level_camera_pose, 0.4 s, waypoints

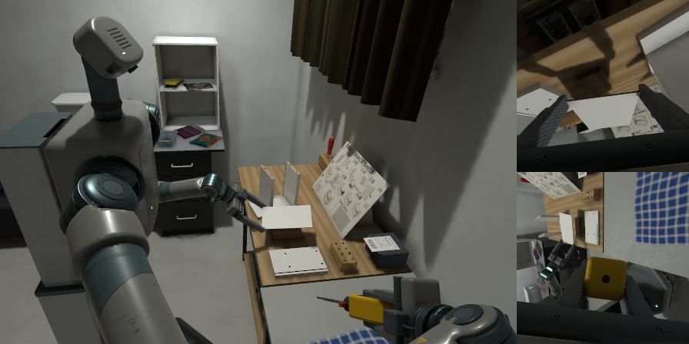R 235 515 398, -11 69 71, -3 71 -70, 42. L 49 819 1059, 76 64 10, 3 -19 98, 119. Base. Camera 909, 2 50 87, 100 -4 0
R559629350489569571497571430042 L512705515576564510503481598119 B500500500

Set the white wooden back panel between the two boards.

R559629350489569571497571430032 L508691521588547503524448582109
